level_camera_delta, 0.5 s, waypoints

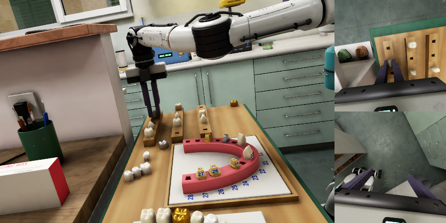R 608 61 1293, 0 100 0, 73 0 69, 128. L -89 265 822, 0 100 0, 100 0 -7, 16. Base. Camera 322, -5 31 95, 99 16 0

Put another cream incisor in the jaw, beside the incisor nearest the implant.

R500500500 L531431454500498500491 B500500500
